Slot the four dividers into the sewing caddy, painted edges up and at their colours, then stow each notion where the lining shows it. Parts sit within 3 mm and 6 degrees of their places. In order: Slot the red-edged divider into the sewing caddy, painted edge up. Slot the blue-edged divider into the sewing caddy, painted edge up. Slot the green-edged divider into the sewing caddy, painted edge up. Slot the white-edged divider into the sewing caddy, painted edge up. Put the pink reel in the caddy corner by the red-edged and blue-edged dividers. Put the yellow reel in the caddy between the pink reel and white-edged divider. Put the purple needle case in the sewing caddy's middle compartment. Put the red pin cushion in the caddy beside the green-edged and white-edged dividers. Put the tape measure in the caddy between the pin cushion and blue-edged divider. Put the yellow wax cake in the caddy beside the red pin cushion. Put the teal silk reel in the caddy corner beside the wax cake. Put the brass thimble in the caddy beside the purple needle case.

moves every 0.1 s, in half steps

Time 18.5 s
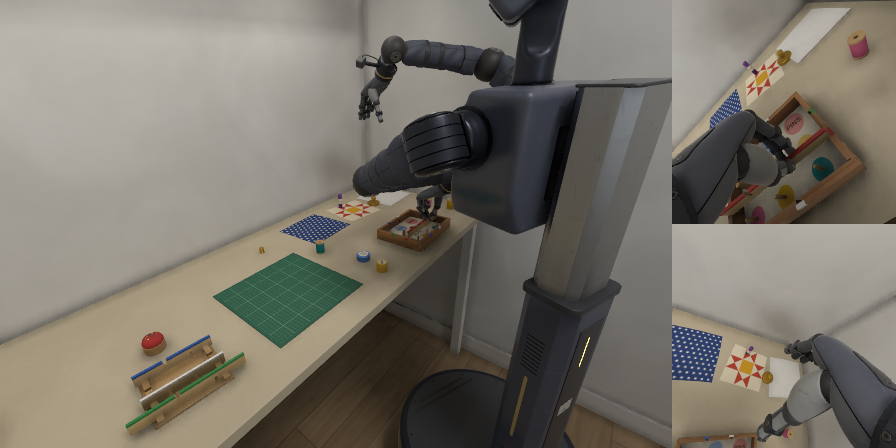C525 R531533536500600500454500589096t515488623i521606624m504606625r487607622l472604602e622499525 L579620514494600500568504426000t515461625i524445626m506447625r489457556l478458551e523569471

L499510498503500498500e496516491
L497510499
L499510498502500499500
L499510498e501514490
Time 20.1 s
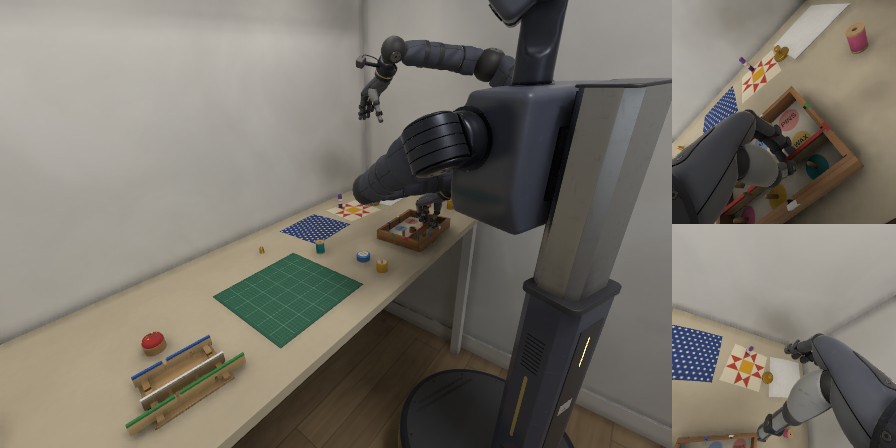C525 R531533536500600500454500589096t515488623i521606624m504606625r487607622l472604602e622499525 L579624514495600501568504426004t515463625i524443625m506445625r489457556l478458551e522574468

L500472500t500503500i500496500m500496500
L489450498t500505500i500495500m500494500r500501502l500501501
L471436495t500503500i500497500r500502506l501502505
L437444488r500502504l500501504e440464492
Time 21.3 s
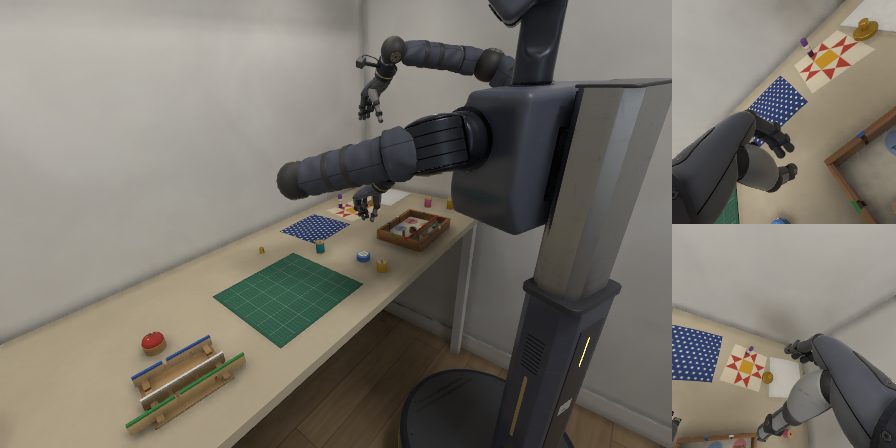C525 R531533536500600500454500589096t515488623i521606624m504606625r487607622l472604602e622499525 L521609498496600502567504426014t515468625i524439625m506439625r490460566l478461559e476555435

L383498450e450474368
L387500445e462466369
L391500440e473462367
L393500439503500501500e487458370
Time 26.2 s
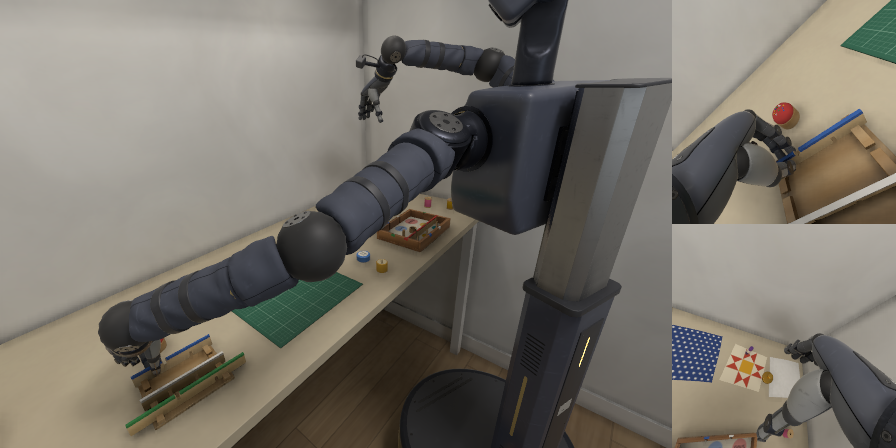C525 R531533536500600500454500589096t515488623i521606624m504606625r487607622l472604602e622499525 L403626366496600505568506427003t515462625i524444626m506444626r490460566l478461559e492550344

Lt500500499i500506500m500501500
Lt500494498i499502499m500502499r500499499
Lt501489496i498503498m500504497r500500497l501500498
Lt501484494i498504497m500505497
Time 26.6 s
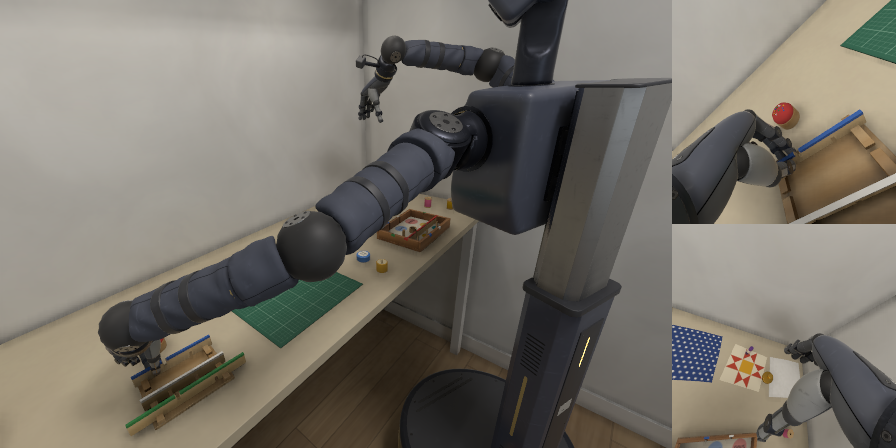C525 R531533536500600500454500589096t515488623i521606624m504606625r487607622l472604602e622499525 L403626366496600505568506427001t515462625i523445626m506445625r490460565l479461558e492550344

L500488500i499505497r500500497l501499497
L501472502t502486495i499507497m500506497r500500497
L502448503r500500497l501500498
L509430506m499507497r500500497l500500498
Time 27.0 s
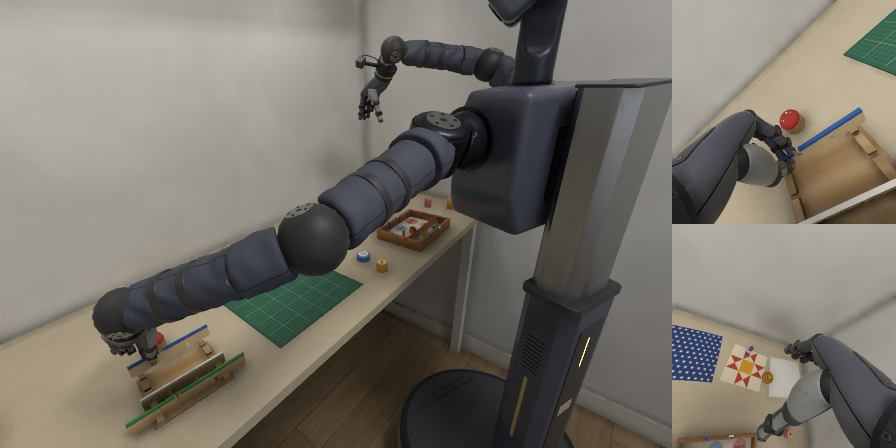C525 R531533536500600500454500589096t515488623i521606624m504606625r487607622l472604602e622499525 L403618367496600505568506427000t515460624i524445625m507445625r490460561l479460555e493547342

L523428521500506500500
L540438539500512500500t501487496r500500497l500500498
L560460559500516500500
L575482575502522499500r500499497l500499498
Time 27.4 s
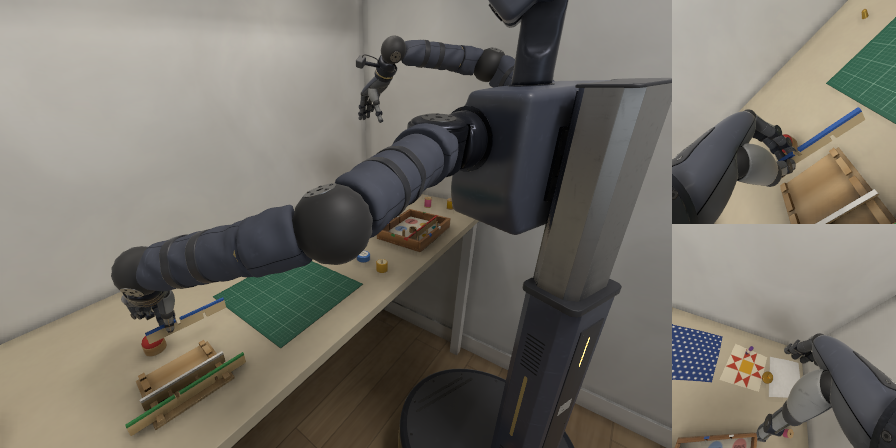C525 R531533536500600500454500589096t515488623i521606624m504606625r487607622l472604602e622499525 L414607377496600505560506420000t515461624i524445625m506445625r490460559l479460553e500538335

L581494581502524499500
L584500581499524498500
L585500583501524497500r499499499l500499499
L584500584502524499500
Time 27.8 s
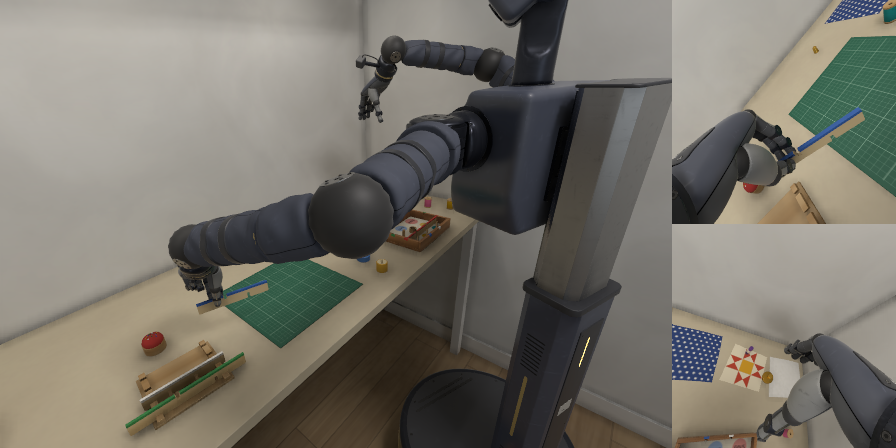C525 R531533536500600500454500589096t515488623i521606624m504606625r487607622l472604602e622499525 L433606395498600505544505410000t515461624i524445625m506445625r490459557l478459552e506534331

L584500584502524499500
L585500583502524499500r500498499
L585500583502524499500
L582500582500524500500
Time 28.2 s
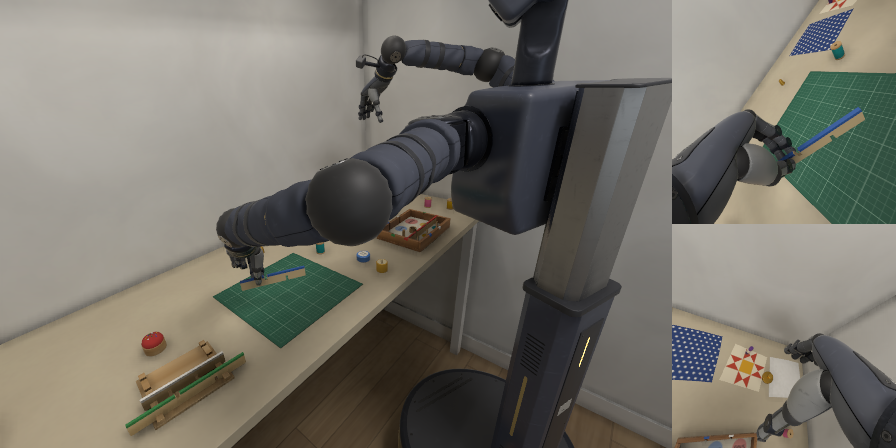C525 R531533536500600500454500589096t515488623i521606624m504606625r487607622l472604602e622499525 L452606413499600506527506404000t515461624i524445625m506445625r490457556l478458551e505530331

L582498582500524500500
L585498583502524499500
L585500583502524499500
L582500582500524500500
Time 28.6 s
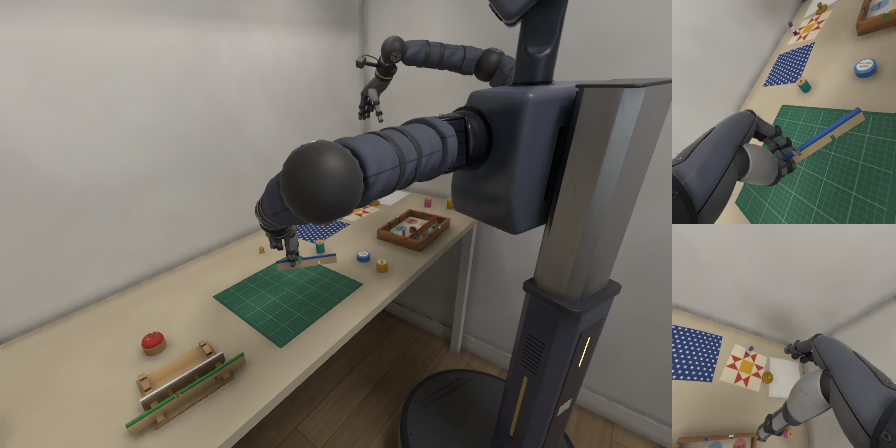C525 R531533536500600500454500589096t515488623i521606624m504606625r487607622l472604602e622499525 L471606431500600506509506401000t515461624i524445625m506445625r490457556l478458551e498526336

L584500581500524500500e449502543
L585500583502524499500e446516549
L584500584501524497500e440520558
L584500584499524498500e436524570
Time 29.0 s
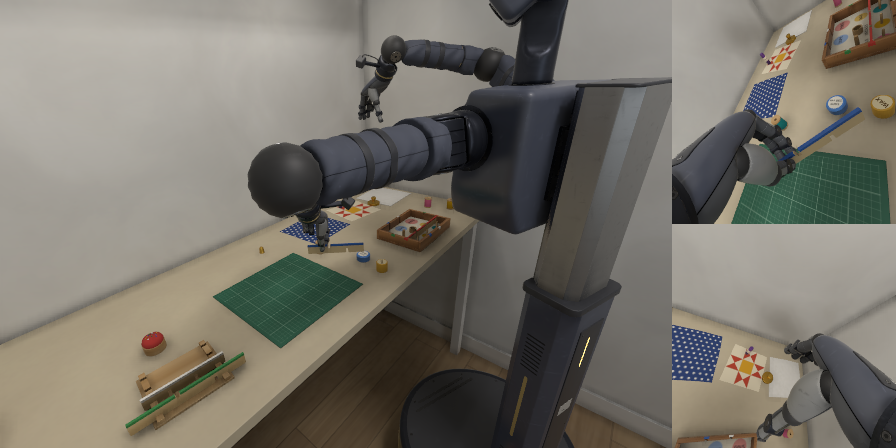C525 R531533536500600500454500589096t515488623i521606624m504606625r487607622l472604602e622499525 L490606449502600506490506401000t515461624i524445625m506445625r490457556l478458551e486528348

L584498584500524500500
L585498583502524499500
L584498581502524499500
L584500581500524500500
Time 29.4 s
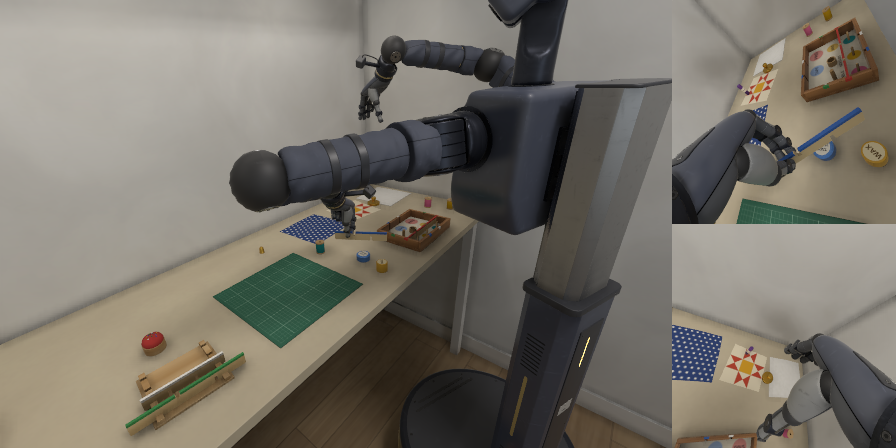C525 R531533536500600500454500589096t515488623i521606624m504606625r487607622l472604602e622499525 L509606468503600505472506404000t515461624i524445625m506445625r490457556l478458551e472534368

L585500583500524500500e458522630
L584500584502524499500
L582500582502524499500
L584500581500524500500
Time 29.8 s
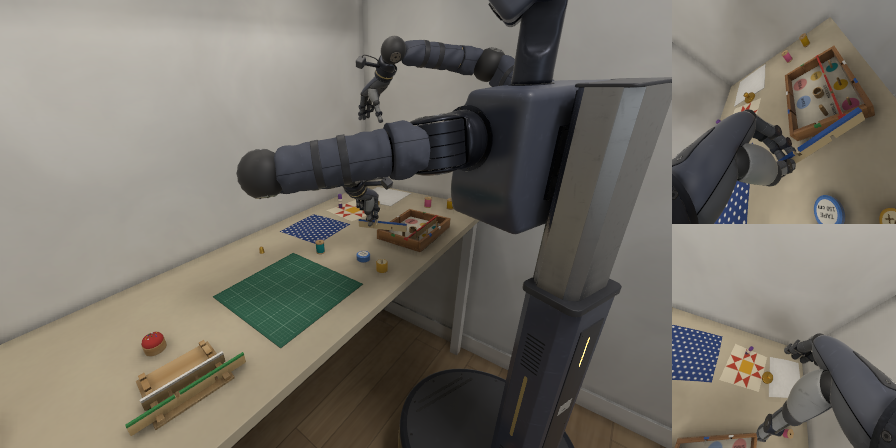C525 R531533536500600500454500589096t515488623i521606624m504606625r487607622l472604602e622499525 L527606486504600505455506411000t515461624i524445625m506445625r490457556l478458551e466539398

L585498583501524502500e508516636
L584498581502524499500e519508631
L581504576502522499500e527508618
L571510568502520499500
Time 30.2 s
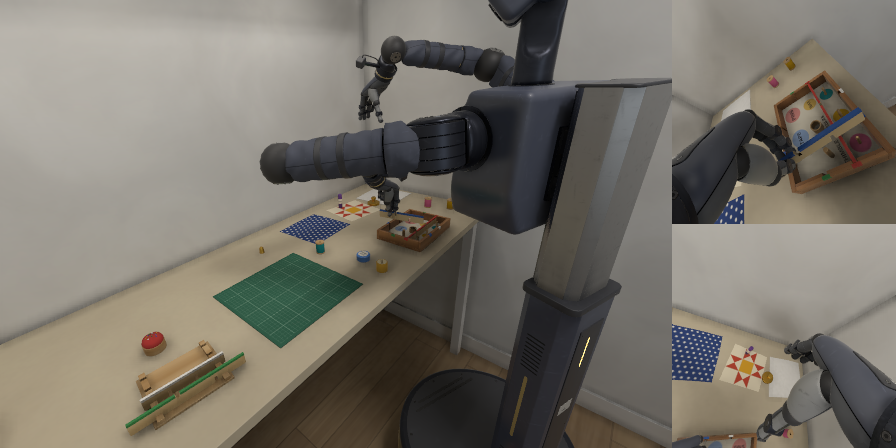C525 R531533536500600500454500589096t515488623i521606624m504606625r487607622l472604602e622499525 L546607503504600504440506421000t515461624i524445625m506445625r490457556l478458551e470542427

L552524550502514499500
L532536531502508499500
L516534513
L504526502
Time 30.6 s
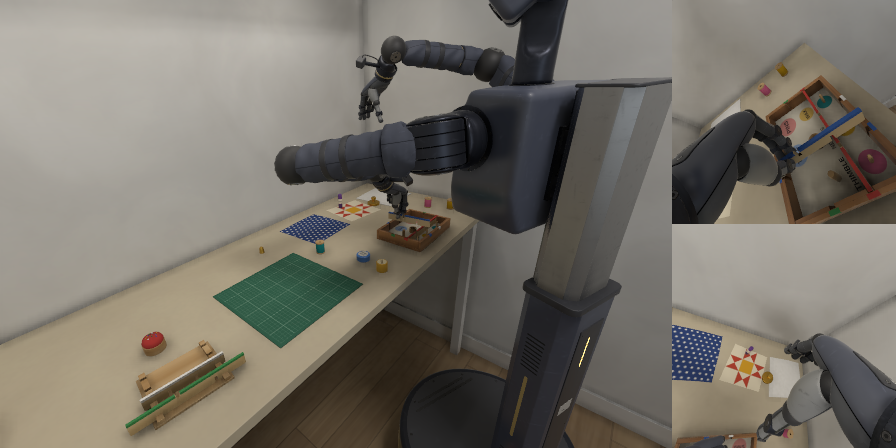C525 R531533536500600500454500589096t515488623i521606624m504606625r487607622l472604602e622499525 L552614509505600504435506424000t515461624i524445625m506445625r490457556l478458551e475546438

hold
L499504498
hold
hold
hold
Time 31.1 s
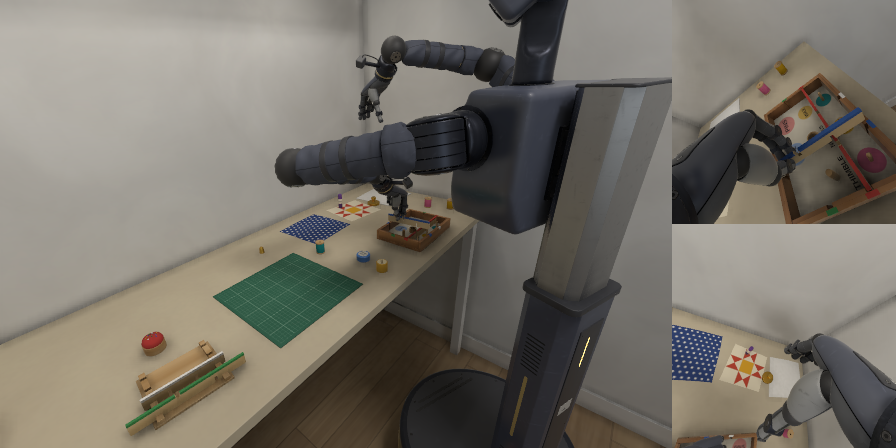C525 R531533536500600500454500589096t515488623i521606624m504606625r487607622l472604602e622499525 L552615509505600504435507424000t515461624i524445625m506445625r490457556l478458551e475548438

L499502498501502502500
L501506497
L502508496502502499500
L504510495502504499500
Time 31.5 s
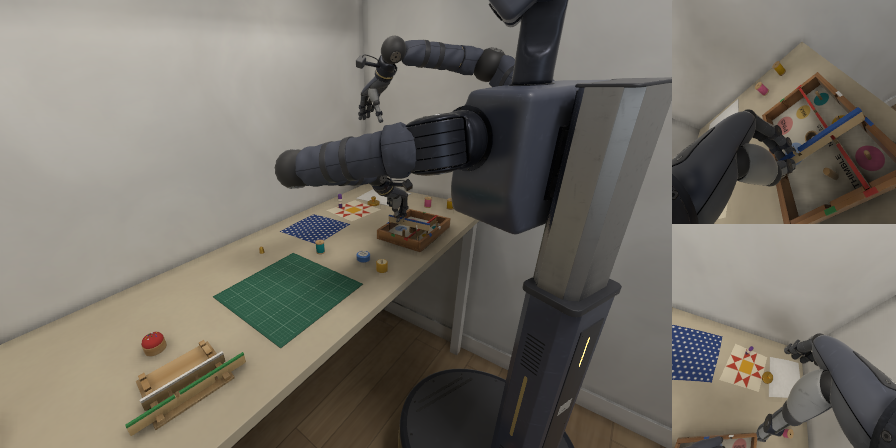C525 R531533536500600500454500589096t515488623i521606624m504606625r487607622l472604602e622499525 L552616509505600505434508425000t515461624i524445625m506445625r490457556l478458551e475548437

L501512497
L499512498498500497500
L498510501497500495500
L495506503498500497500
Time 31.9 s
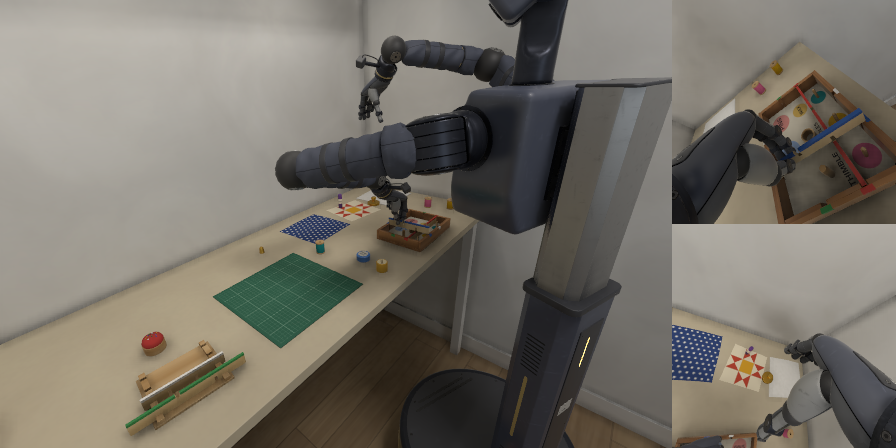C525 R531533536500600500454500589096t515488623i521606624m504606625r487607622l472604602e622499525 L552619508507600504434508426000t515461624i524445625m506445625r490457556l478458551e476549437

L496504505
L498506501501500502500
L502510499503500505500
L502510499505500504500
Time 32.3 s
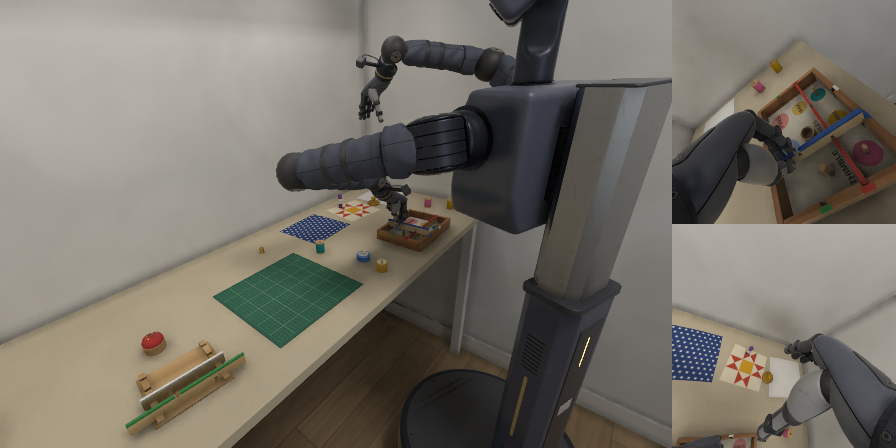C525 R531533536500600500454500589096t515488623i521606624m504606625r487607622l472604602e622499525 L552620509506600505434508426000t515461625i524445625m506445625r490457556l478458551e476550437

L502508499504500502500
L501510497502500503500
L502510499502500503500
L502510499
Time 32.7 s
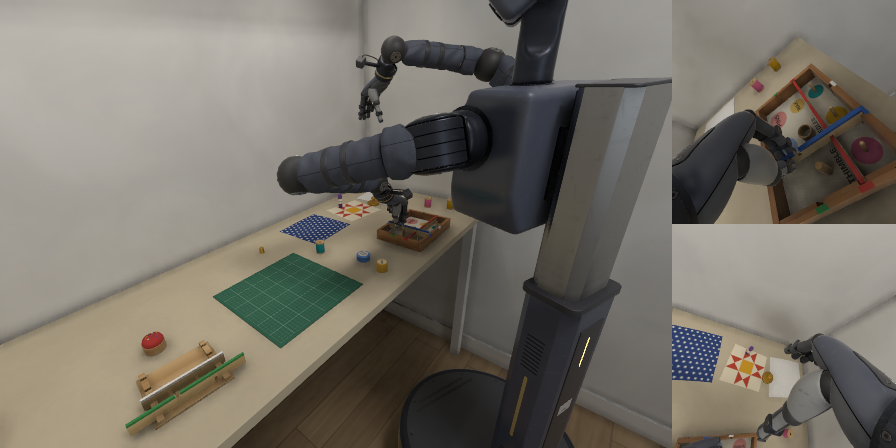C525 R531533536500600500454500589096t515488623i521606624m504606625r487607622l472604602e622499525 L552622509504600507433508426000t515461625i524445625m506445625r490457556l478458551e476552437

L500510500
L499510498
L499510498
L500510500
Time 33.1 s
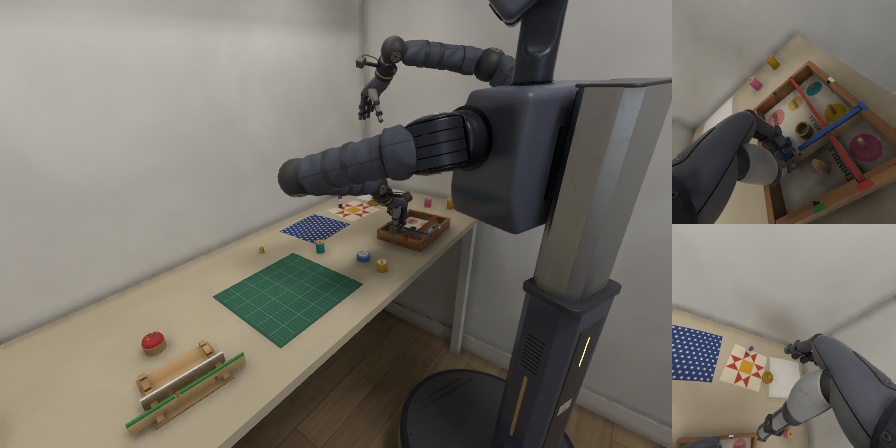C525 R531533536500600500454500589096t515488623i521606624m504606625r487607622l472604602e622499525 L552625509504600508433508426000t515460624i524445625m506445625r490457556l478458551e477554437

L502508499
hold
L499502498
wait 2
L500500500t501493498i499503499m500503499
Lt501500500i500500501m500501500
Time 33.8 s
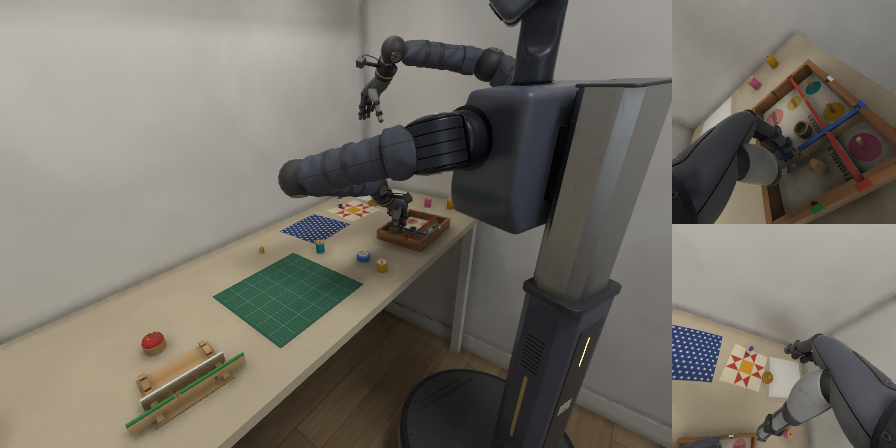C525 R531533536500600500454500589096t515488623i521606624m504606625r487607622l472604602e622499525 L552625509504600508433508426001t515461625i524445625m506445626r490457556l478458551e477554437

L500498500t500502500i500498500m500498500
L500496500t500503500i500497500m500497500
L500486500t500503500i500496500m500496500e498486504
L499472498t500504500i500496500m500496500
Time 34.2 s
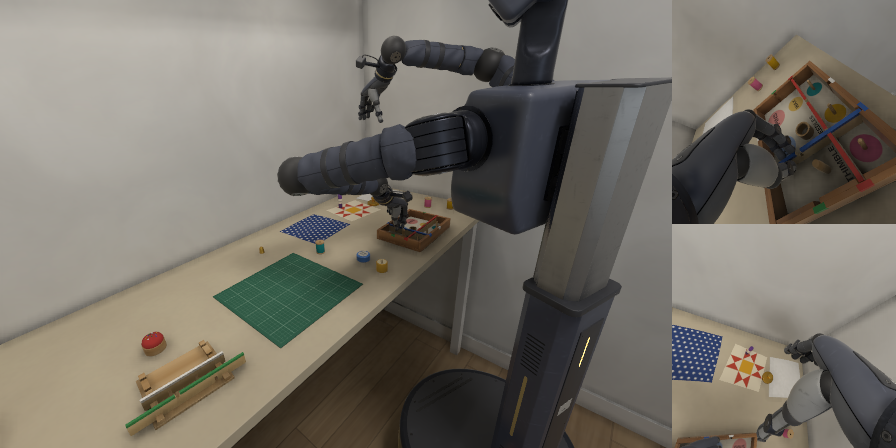C525 R531533536500600500454500589096t515488623i521606624m504606625r487607622l472604602e622499525 L552623509504600508433508426008t515464625i524441626m506441626r490457556l478458551e476553437

L494450494500498500500i500498500r500501504l500501501
L483434489500496500500l501503503
L463442472500490500500r500502507l501502505
L439460454500486500500l500501503
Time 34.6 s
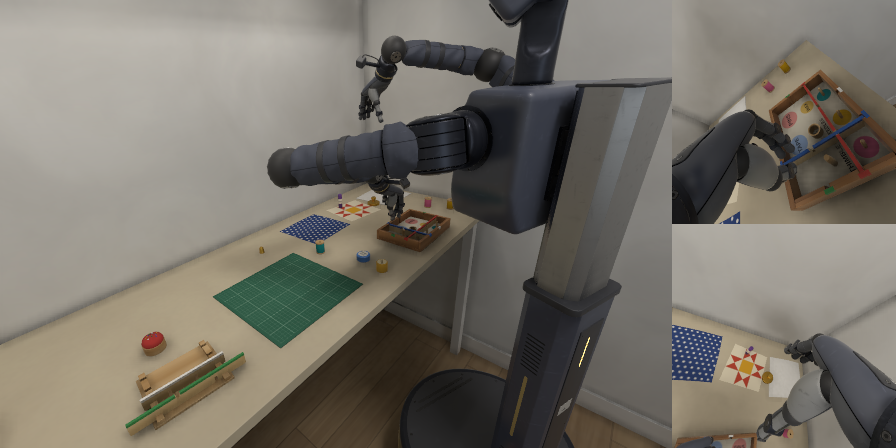C525 R531533536500600500454500589096t515488623i521606624m504606625r487607622l472604602e622499525 L546611504503600508437508422012t515466625i524440626m506439626r490459561l479461555e472546431

L419478438499480498500r500499503l500500502
L407492427497478499500r500500502l500500502e472478380
L405500421498476501500r500500502e482476373
L408500421500476500500e493476368
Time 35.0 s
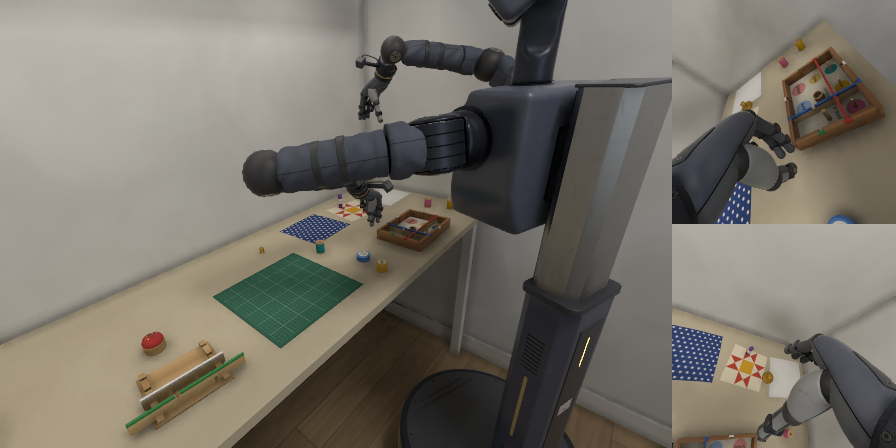C525 R531533536500600500454500589096t515488623i521606624m504606625r487607622l472604602e622499525 L528609490502600508450508414012t515466625i524440626m506439626r490459564l478461557e466541406

L410500420498476501500l501500502e505476372
L411500419498476501500r500501501e517476372
L413500418499476498500
L415500417497476499500l500500501
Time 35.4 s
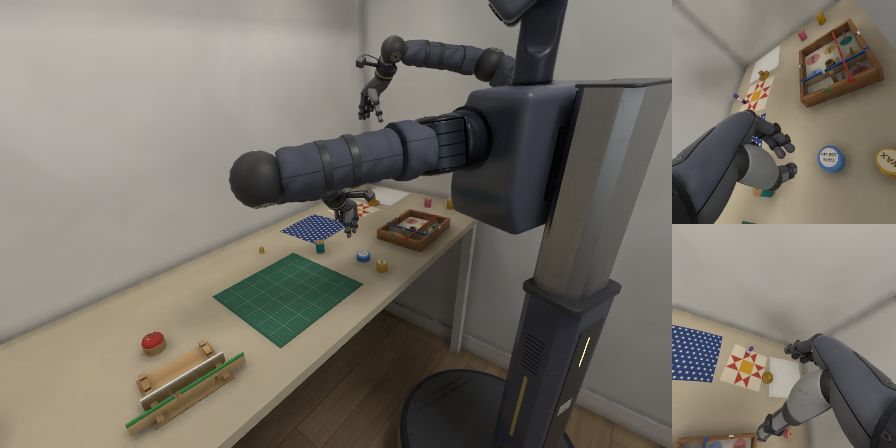C525 R531533536500600500454500589096t515488623i521606624m504606625r487607622l472604602e622499525 L505609470501600508469508405012t515466625i524440626m506439626r490460566l479461559e469536377

L415500414498476501500
L417500413500476500500
L419500412498476501500e557478408
L420500411497476499500e560480420
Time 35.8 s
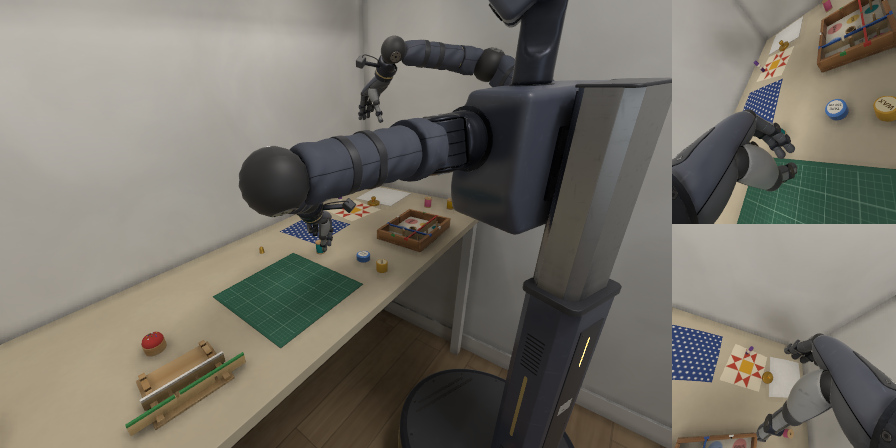C525 R531533536500600500454500589096t515488623i521606624m504606625r487607622l472604602e622499525 L487609451499600507487507401012t515466625i524440626m506439626r490460566l479461559e481530354

L423500412499476498500e559478430
L422500410498476501500e561486436
L425500408498476501500
L427500407500476500500
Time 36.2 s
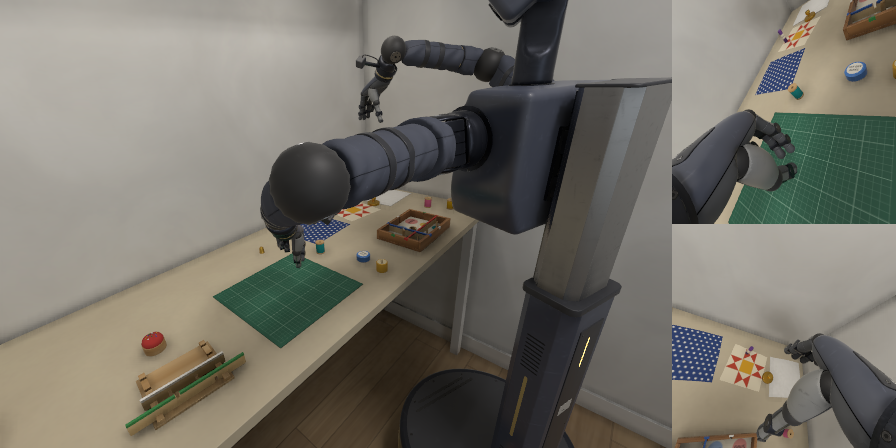C525 R531533536500600500454500589096t515488623i521606624m504606625r487607622l472604602e622499525 L472609433499600507504507400012t515466625i524440626m506439626r490460566l479461559e494527339

L428500404500476500500
L431498402498476501500
L434500402498476501500
L434500402499478498500
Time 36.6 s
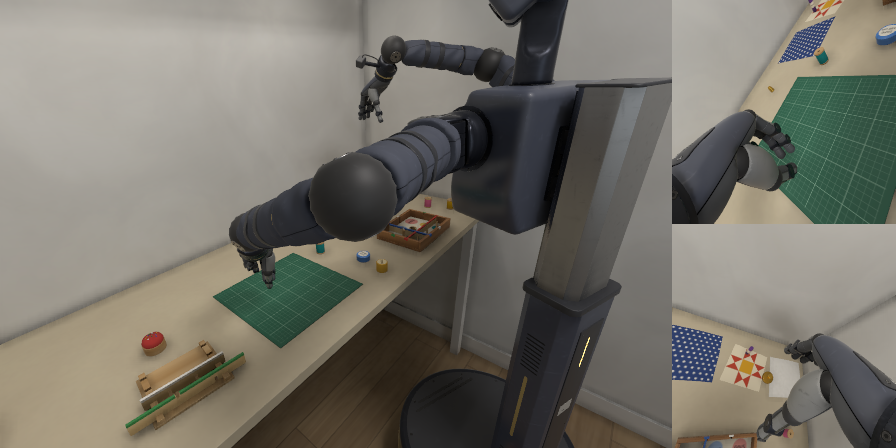C525 R531533536500600500454500589096t515488623i521606624m504606625r487607622l472604602e622499525 L454609409497600506524507403012t515466625i524440626m506439626r490460566l479461559e506529330

L436500398499476498500
L438500397498476501500
L439500396498476501500
L441498395500476500500
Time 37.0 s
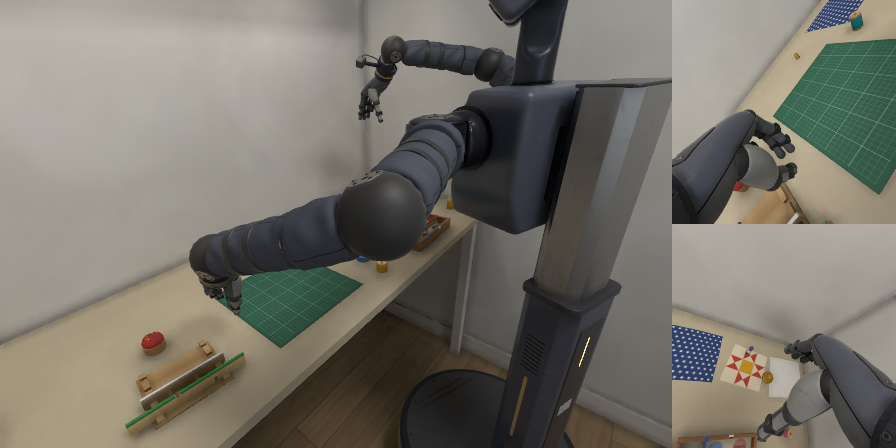C525 R531533536500600500454500589096t515488623i521606624m504606625r487607622l472604602e622499525 L440609386497600506542507409012t515466625i524440626m506439626r490460566l479461559e513533327

L443498394500476500500
L444500393498476501500
L446500392497476499500
L449500392499476498500
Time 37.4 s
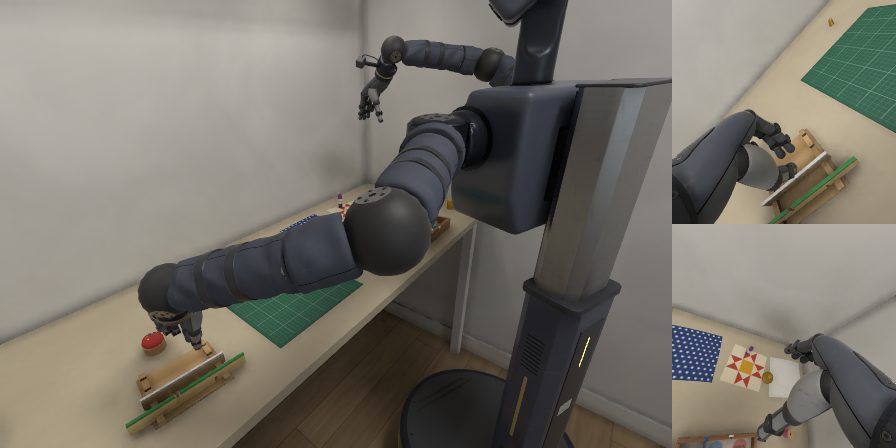C525 R531533536500600500454500589096t515488623i521606624m504606625r487607622l472604602e622499525 L427609362496600505558506418012t515466625i524440626m506439626r490460566l479461559e515538326

L455504403500478500500
L462512417498482501500
L474528443498488501500
L486542468498492501500
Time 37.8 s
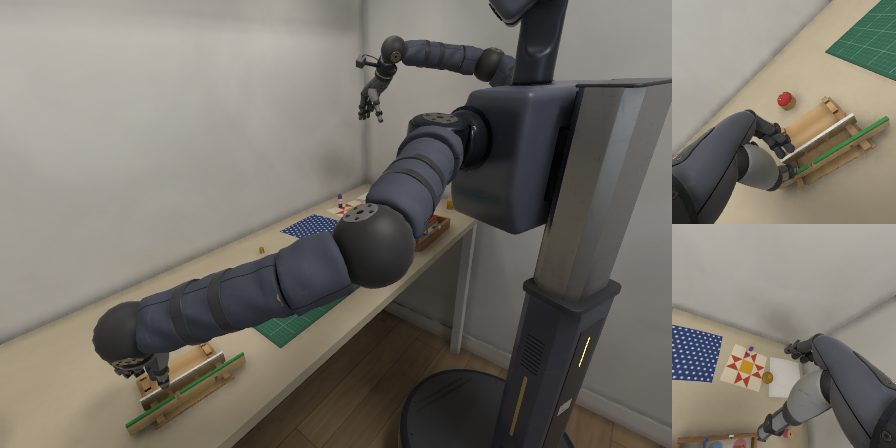C525 R531533536500600500454500589096t515488623i521606624m504606625r487607622l472604602e622499525 L420613347496600505567506426012t515466625i524440626m506439626r490460566l479461559e511543329

L495538489
L499524498
L500512500
hold
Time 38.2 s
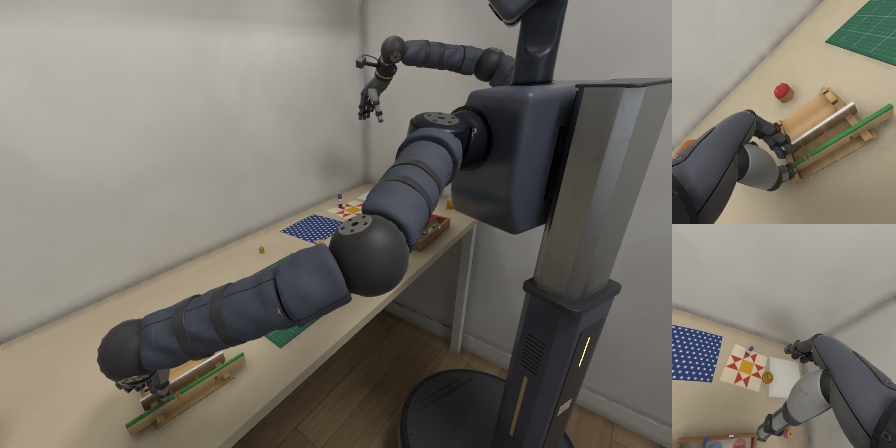C525 R531533536500600500454500589096t515488623i521606624m504606625r487607622l472604602e622499525 L420618346496600504568506427012t515466625i524440626m506439626r490460566l479461559e510547330

hold
hold
L500504500
L501512502
L499524503
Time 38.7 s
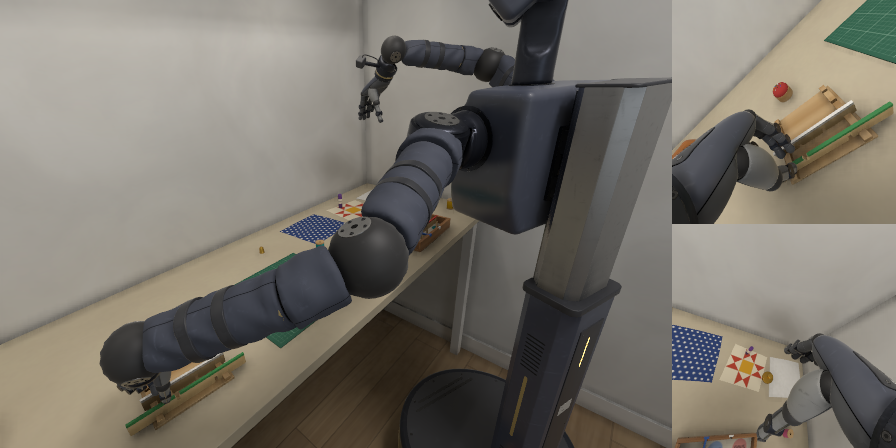C525 R531533536500600500454500589096t515488623i521606624m504606625r487607622l472604602e622499525 L420620346495600504568506427012t515466625i524440626m506439626r490460566l479461559e510548330

L498530501502500499500
L500526500
L501518502
hold
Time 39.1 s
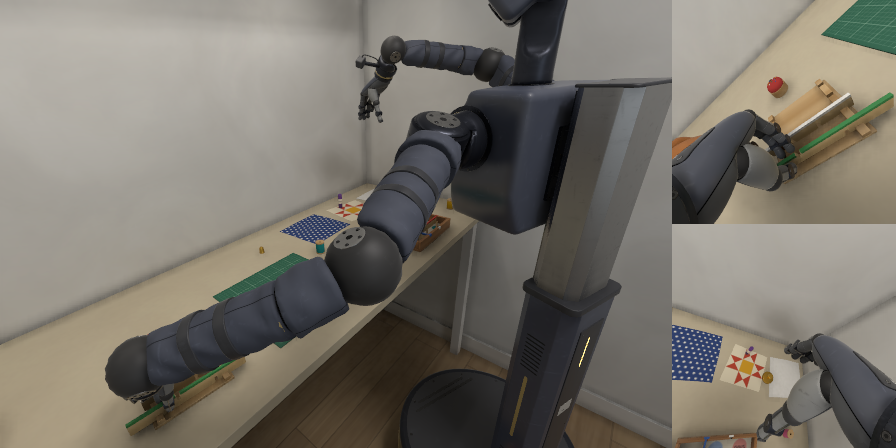C525 R531533536500600500454500589096t515488623i521606624m504606625r487607622l472604602e622499525 L419625346496600505568506427012t515466625i524440626m506439626r490460566l479461559e509551332

hold
hold
L500500500
Lt500495500i500505500m500505500
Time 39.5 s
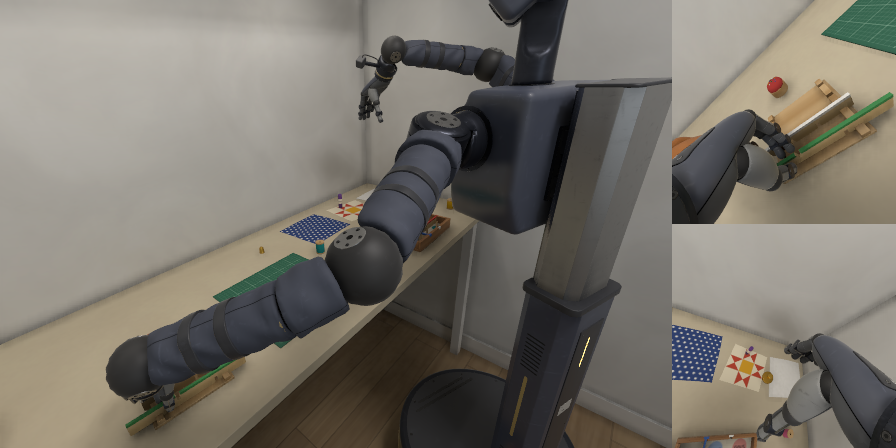C525 R531533536500600500454500589096t515488623i521606624m504606625r487607622l472604602e622499525 L419625346496600505568506427012t515466625i524440626m506439626r490460566l479461559e509551332

Lt500494500i500506500m500506500
Li500506500
Lt500494499i500507499m500506499
Lt500496499i499503499m500502499
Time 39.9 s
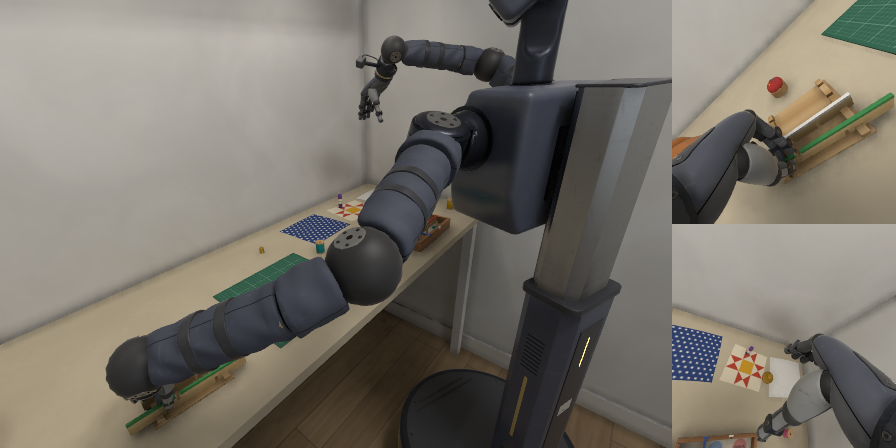C525 R531533536500600500454500589096t515488623i521606624m504606625r487607622l472604602e622499525 L419625346496600505568506427002t515462625i525446626m506445626r490460566l479461559e509552332

Lt500491497i498504498m500504498r500500499l500500499
Lt501486495i498505498m500505497r500500497l501500497
Lt501486495i498506498
L502498499t502486495i499508497m499507497r500500497
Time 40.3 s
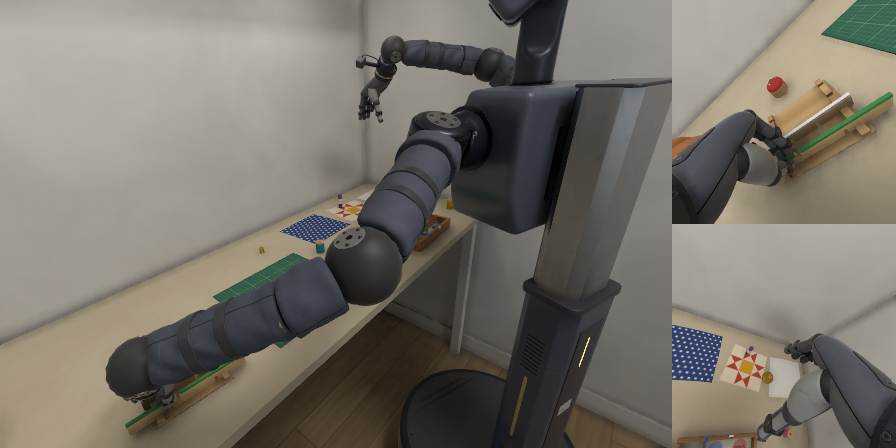C525 R531533536500600500454500589096t515488623i521606624m504606625r487607622l472604602e622499525 L419625346496600505568506427000t515461624i524445626m507445626r490460563l479461557e509552332

L502486499r500500497l501500497
L501470502
L503446505500502500500r500500497
L509428511500506500500r500500497l500500498e515450483
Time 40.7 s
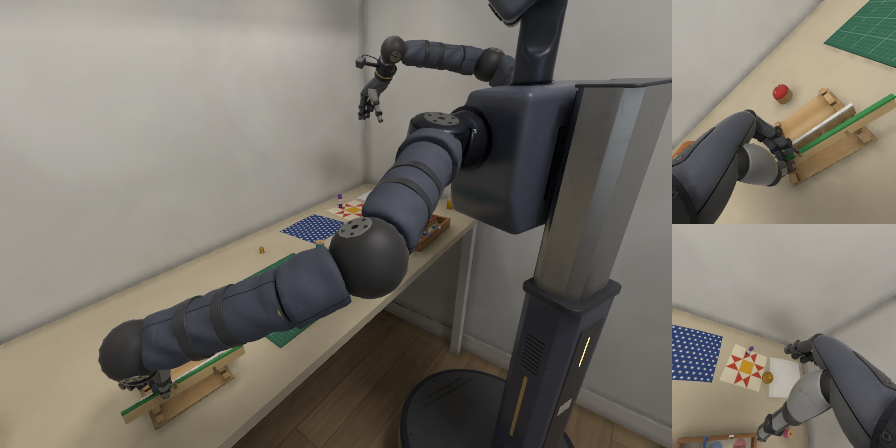C525 R531533536500600500454500589096t515488623i521606624m504606625r487607622l472604602e622499525 L420617347496600505567506426000t515461625i525446626m506445626r490460560l479461554e510548330

L526428529500514500500
L543442551500524500500
L560466570500536500500r500499498l500499499
L571486587502544499500
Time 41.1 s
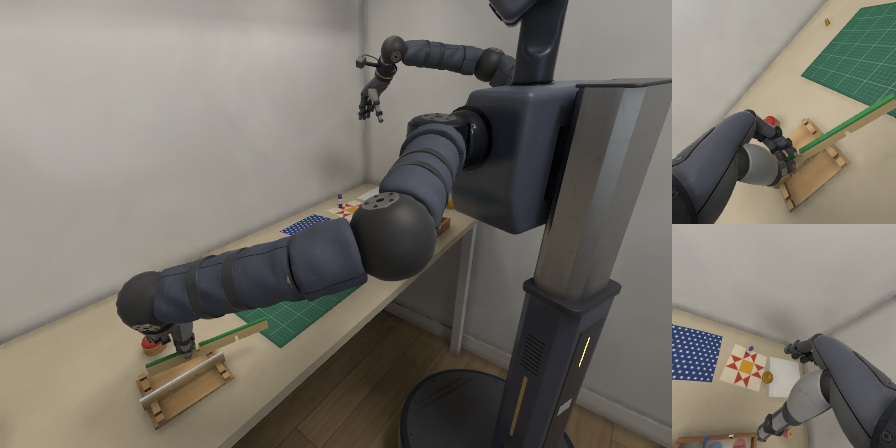C525 R531533536500600500454500589096t515488623i521606624m504606625r487607622l472604602e622499525 L429606357496600505553506415000t515461625i525446626m506445626r491460558l479461553e516539326

L577496593501546497500
L577500593500546500500r499499499l500499499
L578500594502546499500e503490498
L578500594502546499500
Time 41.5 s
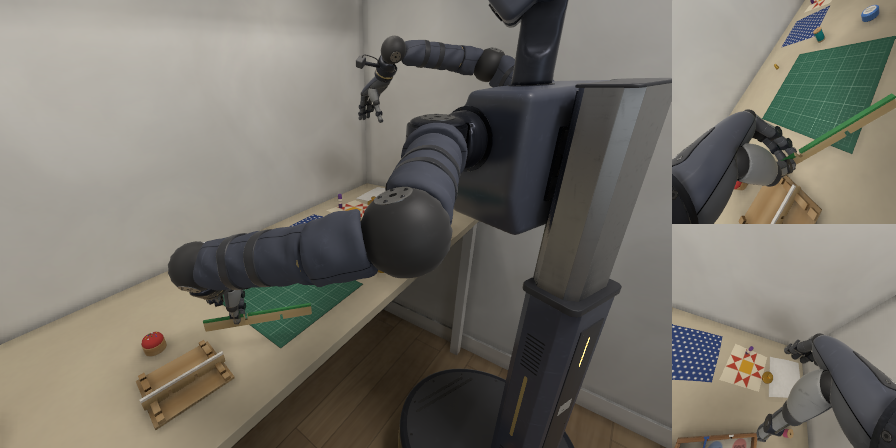C525 R531533536500600500454500589096t515488623i521606624m504606625r487607622l472604602e622499525 L446606377499600506520506402000t515461625i525446626m506445626r490459557l478459552e519537324

L578502594502546499500r500498499l500499499
L578500594502548499500
L578500594501548497500
L578500594499546498500
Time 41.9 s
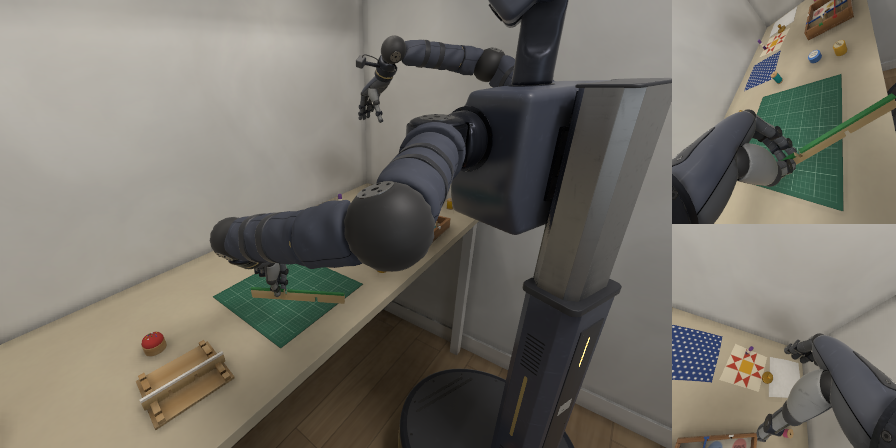C525 R531533536500600500454500589096t515488623i521606624m504606625r487607622l472604602e622499525 L466606401502600505480506402000t515461625i525446626m506445626r490457556l478458551e515536326

L578500594500546500500
L578500594502546499500
L577500593502546499500
L577500593502544499500
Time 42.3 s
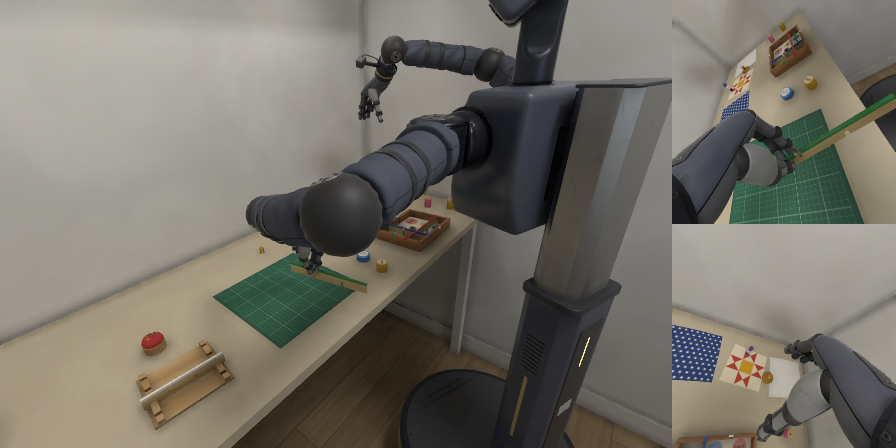C525 R531533536500600500454500589096t515488623i521606624m504606625r487607622l472604602e622499525 L484606421503600505447506415000t515461625i525446626m506445626r490457556l478458551e503535333

L578498594502544499500
L578498594502546499500e413506579
L578500594500546500500
L576498594500546500500
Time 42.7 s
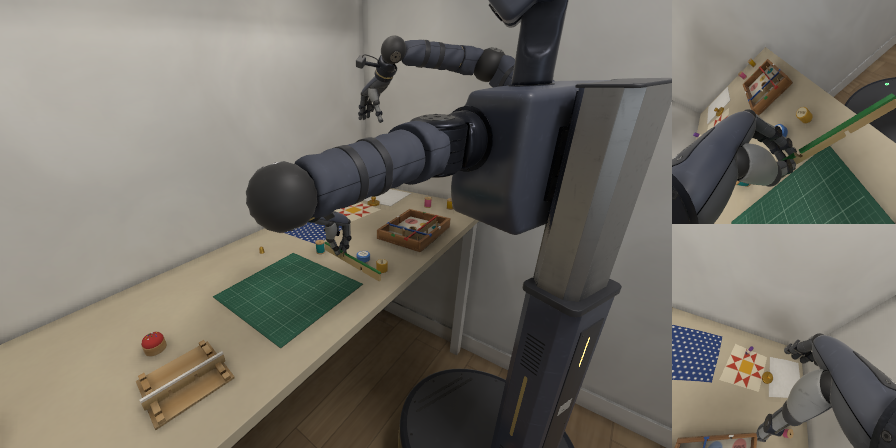C525 R531533536500600500454500589096t515488623i521606624m504606625r487607622l472604602e622499525 L502606442505600503421506439000t515461625i525446626m506445626r490457556l478458551e483535351

L577500593502546499500
L578500594502546499500
L581498595500546500500
L581498595502544499500e461490671
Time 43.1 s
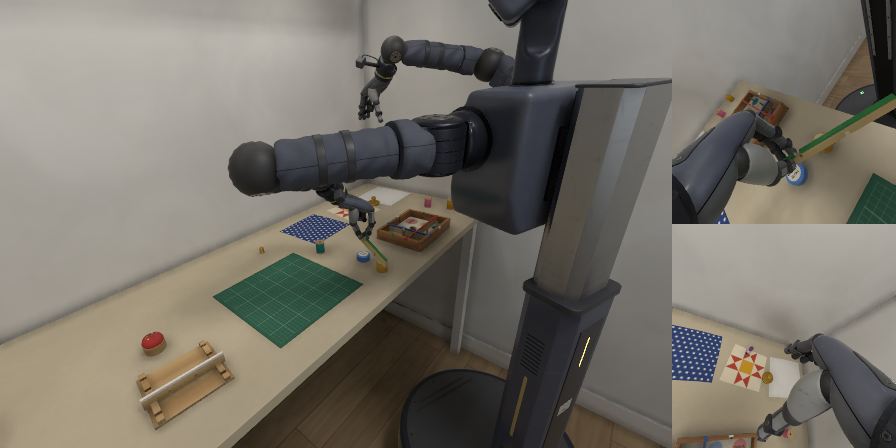C525 R531533536500600500454500589096t515488623i521606624m504606625r487607622l472604602e622499525 L517606460506600501406506466000t515461625i525446626m506445626r490457556l478458551e467533384

L580498593502544499500e483490676
L578498594502546499500
L580500593502546499500
L580500593500546500500e542508663
